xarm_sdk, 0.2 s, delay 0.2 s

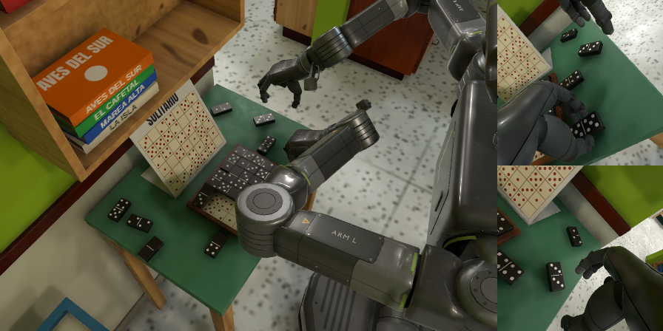R 477 -268 70, 0 -1 -100, 100 0 0, 64, tips 15 7 124, 24 86 126, 7 86 126, -10 40 66, -21 39 60. L 369 -138 23, 0 0 -100, -98 18 0, 23, tips 15 -27 124, 24 -66 125, 6 -66 125, -10 -40 63, -21 -39 57. Base. Camera 301 473 877, 19 -53 -83, -94 -34 0
right.set_servo_cartesian([476.8, -268.5, 70.1, -179.9, 0.5, 89.8])
right.set_gripper_position(566)
right.move_thumb(14.7, 7.2, 124.3)
right.move_index(23.7, 85.9, 125.7)
right.move_middle(6.7, 86.2, 125.6)
right.move_ring(-9.7, 40.4, 65.6)
right.move_little(-21.1, 38.8, 59.9)
left.set_servo_cartesian([368.9, -137.5, 22.6, 179.9, 0.1, -100.7])
left.set_gripper_position(207)
left.move_thumb(15.4, -27.5, 124.2)
left.move_index(23.6, -65.9, 125.3)
left.move_middle(6.3, -65.8, 125.0)
left.move_ring(-9.6, -40.3, 62.8)
left.move_little(-21.1, -39.4, 56.5)
base.move(0.0, 0.0, 0.0)

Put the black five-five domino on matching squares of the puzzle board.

right.set_servo_cartesian([476.7, -268.5, 70.2, -179.9, 0.5, 89.8])
right.set_gripper_position(571)
right.move_thumb(14.8, 7.1, 124.3)
right.move_index(23.7, 86.1, 125.7)
right.move_middle(6.7, 86.4, 125.6)
right.move_ring(-9.8, 40.8, 64.9)
right.move_little(-20.9, 38.7, 60.0)
left.set_servo_cartesian([390.3, -114.0, 53.6, 182.0, 0.0, -101.4])
left.set_gripper_position(74)
left.move_thumb(16.3, -41.6, 120.9)
left.move_index(22.7, -57.9, 123.3)
left.move_middle(6.1, -58.9, 122.7)
left.move_ring(-9.5, -40.2, 58.1)
left.move_little(-20.7, -39.7, 53.2)
base.move(0.1, 0.1, 0.0)
